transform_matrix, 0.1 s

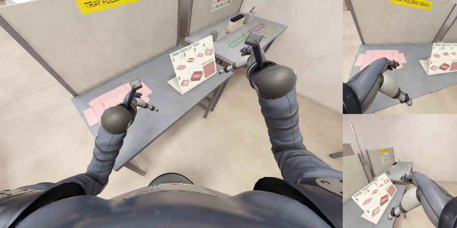R 527 -245 433, 71 31 -64, 60 -74 30, 96, tips 15 -12 123, 21 106 124, 4 106 125, -13 107 122, -28 104 102. L 448 96 296, 43 -53 -73, -73 -68 6, 96, tips 15 12 123, 21 -106 124, 4 -106 125, -13 -107 122, -28 -104 102. Base. Camera 121 -2 702, 54 -1 -84, -2 -100 0
right matrix: 0.378 0.599 0.706 0.527 0.591 -0.743 0.314 -0.245 0.712 0.299 -0.635 0.433; gripper: 0.096; thumb: 0.015 -0.012 0.123; index: 0.021 0.106 0.124; middle: 0.004 0.106 0.125; ring: -0.013 0.107 0.122; little: -0.028 0.104 0.102
left matrix: 0.527 -0.730 0.435 0.448 -0.503 -0.680 -0.534 0.096 0.685 0.063 -0.725 0.296; gripper: 0.096; thumb: 0.015 0.012 0.123; index: 0.021 -0.106 0.124; middle: 0.004 -0.106 0.125; ring: -0.013 -0.107 0.122; little: -0.028 -0.104 0.102
base: 0.000 0.000 0.000

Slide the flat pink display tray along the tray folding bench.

right matrix: 0.377 0.599 0.706 0.527 0.591 -0.743 0.314 -0.245 0.713 0.299 -0.634 0.433
left matrix: 0.527 -0.730 0.435 0.448 -0.503 -0.680 -0.534 0.096 0.686 0.062 -0.725 0.296
base: 0.017 0.001 0.096
